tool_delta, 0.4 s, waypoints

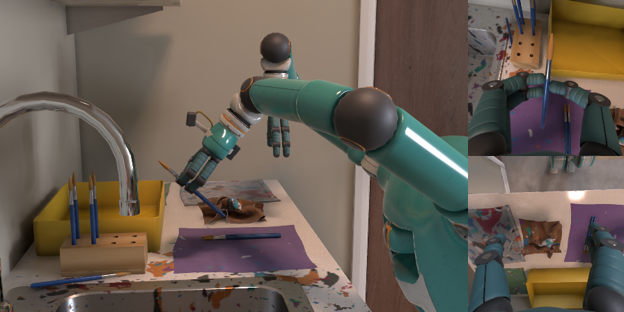R 100 236 1387, 1 100 0, 11 0 -99, 126, tips 0 -75 146, 12 74 147, -12 74 147. L -106 267 1113, -65 76 -1, -9 -7 99, 5, tips 0 12 129, 12 -9 130, -12 -10 131. Base. Camera 412, 0 18 98, 100 1 0

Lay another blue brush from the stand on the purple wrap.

L409538506492447498495t500498499i500502499m500503499 B500500500
